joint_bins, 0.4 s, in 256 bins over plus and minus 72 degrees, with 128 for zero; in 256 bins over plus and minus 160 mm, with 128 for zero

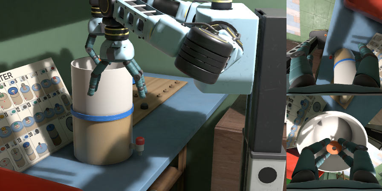R joints 106 12 -84 90 -74 100 65, 411 25 313, -1 -2 -100, -97 -26 1, 16, tips 19 -16 131, 19 16 131, -19 17 131, -19 -18 131. L joints 137 80 -113 132 -69 102 49, 330 286 296, 0 0 -100, 100 -5 0, 112, tips 18 66 131, 19 -66 131, -19 -66 131, -19 66 131. Torso joints 771. Base. Camera 182 1366 640, 7 -95 -31, -100 -8 1

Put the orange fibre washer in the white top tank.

126 127 127 128 126 126 129 4 128 128 128 128 128 128 128 128 128 128 128 128 128 128 128 128 128 128 128 255 128 128 128 128 128 128 128 128 128 128 128 128 128 128 128 128
